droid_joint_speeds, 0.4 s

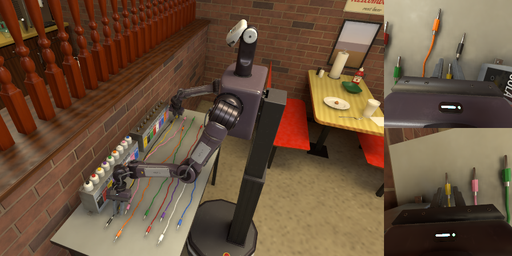R joints 34 37 -41 49 -39 -53 148, 558 -470 807, 15 -42 -90, -99 -2 -16, 27. L joints 17 16 -7 60 39 -79 66, 492 449 812, -9 41 -91, 98 20 0, 23. Torso joints 861. Base. Camera -48 1010 1878, 24 -76 -60, -94 -34 5

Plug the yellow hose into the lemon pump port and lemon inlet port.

[0.07, -0.10, -0.05, -0.21, 0.08, 0.04, -0.10, 0.76, 0.04, -0.04, 0.05, -0.17, -0.16, 0.15, 0.09, 0.79, 0.001, 0.000, 0.000, 0.000]
